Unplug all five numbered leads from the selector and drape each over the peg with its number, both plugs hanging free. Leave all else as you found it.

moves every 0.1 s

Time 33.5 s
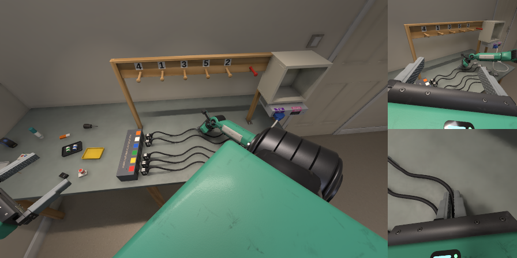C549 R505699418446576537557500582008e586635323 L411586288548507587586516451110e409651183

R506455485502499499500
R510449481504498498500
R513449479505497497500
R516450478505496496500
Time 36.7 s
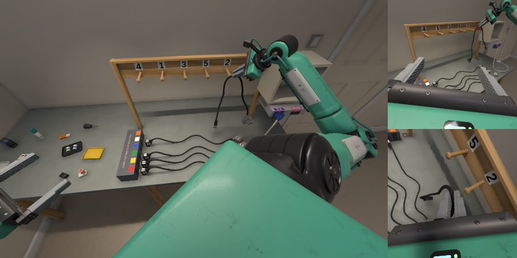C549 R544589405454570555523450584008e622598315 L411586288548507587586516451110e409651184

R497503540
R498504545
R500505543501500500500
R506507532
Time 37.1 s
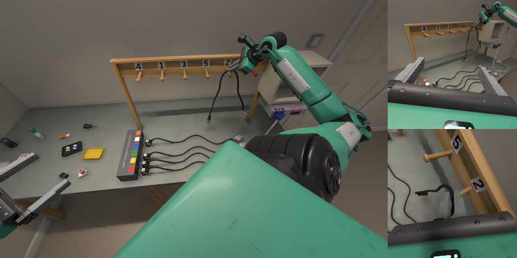C549 R543592423454570554523450584008e619592325 L411586288548507587586516451110e409651183

R513509520
R516509510e502498498
R515509504500500500522e503500495
R509505501
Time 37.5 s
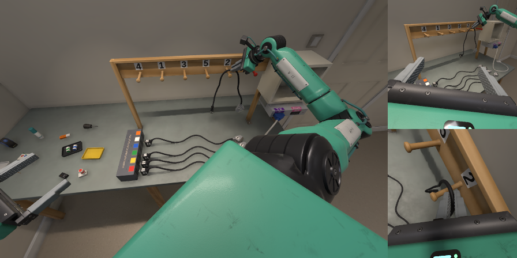C549 R549596430453570555523450584018e619591325 L411586288548507587586516451110e409651183

hold
hold
R500499498
hold
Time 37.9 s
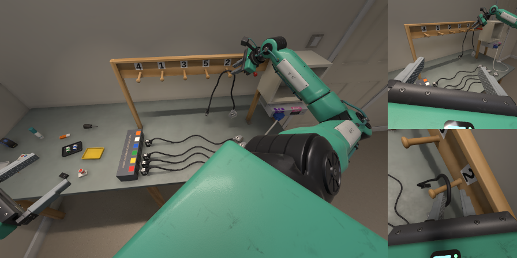C549 R550597430453570554523450584030e619591325 L411586288548507587586516451110e409651183

hold
hold
hold
R500497498
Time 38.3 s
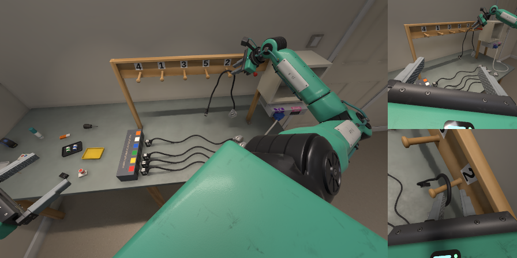C549 R550597430453570554523450584030e619592325 L411586288548507587586516451110e409651183

R503491495
R506484489501500500508
R507482475
R507484460
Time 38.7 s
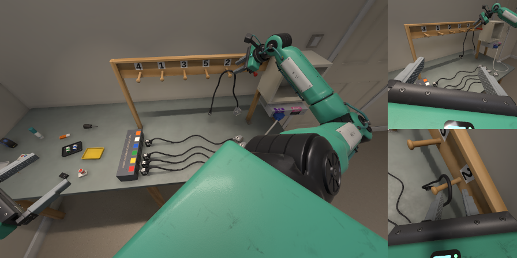C549 R552592425453569555523450583038e620593322 L411586288548507587586516451110e409651183

R503492451499500500500
R498503448
R490519456497502501500
R483532467495503503500e504514475
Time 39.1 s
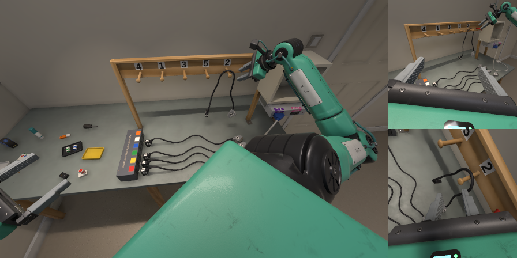C549 R551594406454570555525451584038e622602311 L411586288548507587586516451110e409651184

R476541481494504504500
R474545491494504504500
R473546496494504505500
R474546496493505505500
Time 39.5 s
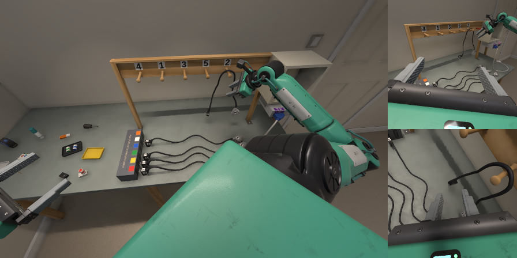C549 R540612401453572551532460586038e622605307 L411586288548507587586516451110e409651184

R474546496493505504500
R474545497494505504500
R474545497494504505500
R474546497493504505500e491510508
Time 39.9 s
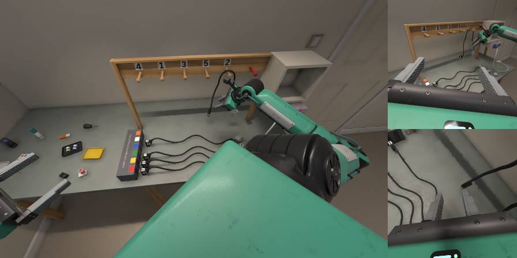C549 R529632401452574548541471586038e618610309 L411586288548507587586516451110e409651184

R474547497493505504500
R476546499494505504500
R477547500494505505500
R478547502493505505500
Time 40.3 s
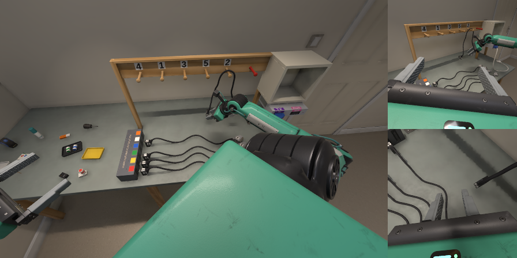C549 R519652400450575544549482586038e613616312 L411586288548507587586516451110e409651184

R480548503493505504500
R481548505494505504500
R483547506494505504500
R485544506494504504500
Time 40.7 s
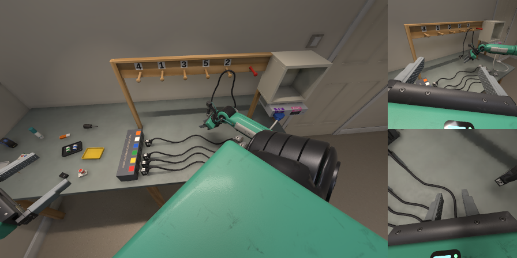C549 R510673403449576540555493583038e603626314 L411586288548507587586516451110e409651184

R488535505496503503500
R492523503497502502500
R497510501
R499503499
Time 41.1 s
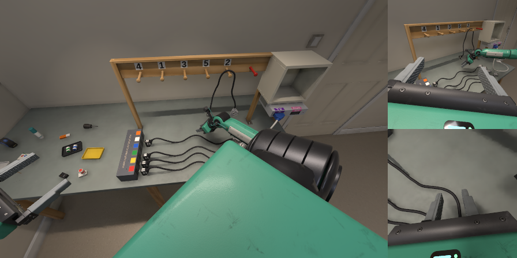C549 R507684404448576538558500581038e597631315 L411586288548507587586516451110e409651183

hold
hold
R499504500500499500500
R498512501500497500500
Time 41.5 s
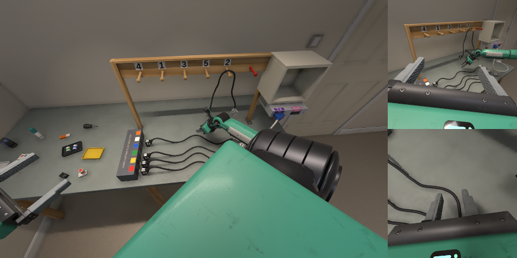C549 R506685405447576537558500582038e597631315 L411586288548507587586516451110e409651184

R495522503500494500500
R494529504500492500500
R495529503500493500500
R497525501500496500500
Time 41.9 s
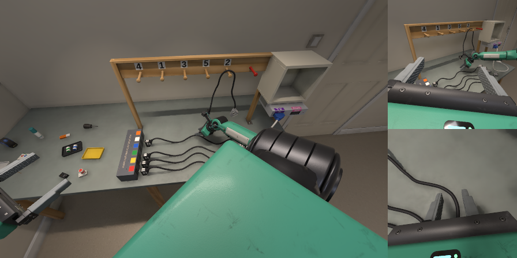C549 R504696406444576532549500587038e593632319 L411586288548507587586516451110e409651183

R498519500501498500500
R499514499
R499507499
R500502499500500500500
